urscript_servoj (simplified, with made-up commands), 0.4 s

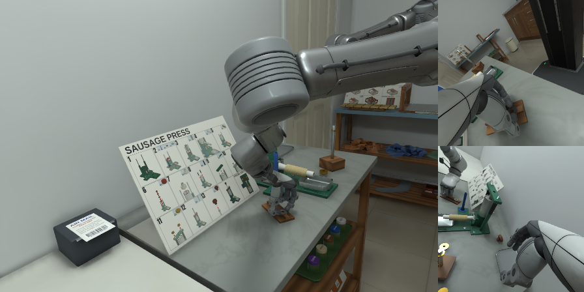R joints 93 88 -96 123 96 -37 8, 595 -298 1022, -1 0 -100, 71 70 0, 53, tips 13 16 134, 26 85 135, 7 86 136, -11 44 71. L joints 63 70 -91 118 110 -39 -67, 458 231 759, 1 0 -100, 30 95 0, 7, tips 17 -33 122, 19 -65 123, 7 -47 74, -11 -44 66. Torso joints 693. Base. Camera 108 899 1202, 63 -72 -30, -77 -64 -7
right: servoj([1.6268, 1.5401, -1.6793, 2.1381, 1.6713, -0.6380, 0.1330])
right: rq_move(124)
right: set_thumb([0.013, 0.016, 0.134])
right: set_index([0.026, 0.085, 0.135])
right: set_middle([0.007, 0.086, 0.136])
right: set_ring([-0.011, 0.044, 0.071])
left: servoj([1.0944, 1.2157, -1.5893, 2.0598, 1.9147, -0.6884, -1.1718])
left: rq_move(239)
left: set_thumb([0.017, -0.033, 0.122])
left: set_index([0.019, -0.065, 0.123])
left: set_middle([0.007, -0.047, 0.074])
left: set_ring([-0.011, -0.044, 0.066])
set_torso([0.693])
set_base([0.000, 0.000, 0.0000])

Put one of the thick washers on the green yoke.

right: rq_move(125)
right: set_thumb([0.013, 0.017, 0.134])
right: set_ring([-0.011, 0.044, 0.072])
left: servoj([1.1345, 1.2516, -1.5575, 2.1035, 1.9397, -0.7273, -1.1365])
left: rq_move(255)
left: set_thumb([0.017, -0.040, 0.120])
left: set_index([0.019, -0.060, 0.121])
left: set_middle([0.007, -0.047, 0.072])
left: set_ring([-0.011, -0.045, 0.064])
set_base([0.000, 0.000, 0.0003])
